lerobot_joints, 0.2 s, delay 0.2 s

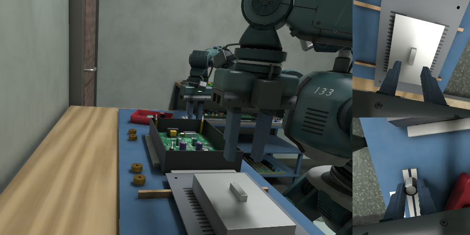R joints 124 54 -112 119 -70 87 144, 378 -221 45, -2 -1 -100, 99 11 -2, 21. L joints 135 51 -120 93 -63 97 126, 457 302 135, -1 1 -100, -100 -1 1, 34. Torso joints 247. Base. Camera 648 643 272, -22 -94 -24, -97 20 10
{"right_j1.pos": 124.3, "right_j2.pos": 54.3, "right_j3.pos": -112.1, "right_j4.pos": 119.4, "right_j5.pos": -69.6, "right_j6.pos": 87.3, "right_j7.pos": 144.2, "right_grip.pos": 19, "left_j1.pos": 135.2, "left_j2.pos": 51.3, "left_j3.pos": -119.8, "left_j4.pos": 92.8, "left_j5.pos": -63.3, "left_j6.pos": 96.6, "left_j7.pos": 126.0, "left_grip.pos": 31, "t1.pos": 247.1, "forward.pos": 0.0, "left.pos": 0.0, "turn_left.pos": 0.0}

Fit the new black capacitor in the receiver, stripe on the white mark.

{"right_j1.pos": 124.3, "right_j2.pos": 42.3, "right_j3.pos": -102.8, "right_j4.pos": 108.9, "right_j5.pos": -62.9, "right_j6.pos": 93.0, "right_j7.pos": 107.8, "right_grip.pos": 0, "left_j1.pos": 135.0, "left_j2.pos": 51.7, "left_j3.pos": -120.0, "left_j4.pos": 93.0, "left_j5.pos": -63.5, "left_j6.pos": 96.2, "left_j7.pos": 125.9, "left_grip.pos": 31, "t1.pos": 250.0, "forward.pos": -0.1, "left.pos": -0.3, "turn_left.pos": -0.1}
